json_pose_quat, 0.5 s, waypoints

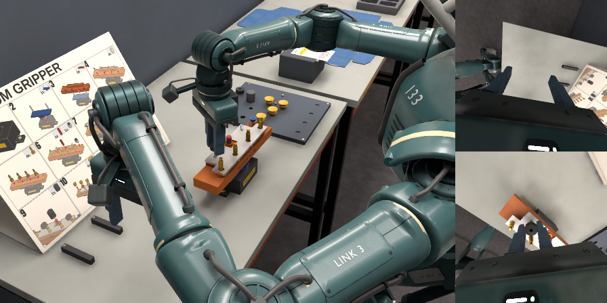R 470 58 116, -1 0 -100, 82 -58 0, 24. L 435 362 171, 1 1 -100, 100 -2 1, 76. Base. Camera 76 758 699, 37 -71 -60, -89 -46 0
{"right": {"position": [0.470, 0.058, 0.116], "rotation": [0.001, -0.888, -0.460, 0.003], "gripper": 0.024}, "left": {"position": [0.435, 0.362, 0.171], "rotation": [0.001, -0.714, -0.700, -0.009], "gripper": 0.076}, "base": [0.000, 0.000, 0.000]}

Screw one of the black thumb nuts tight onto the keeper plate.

{"right": {"position": [0.472, 0.058, 0.107], "gripper": 0.000}}
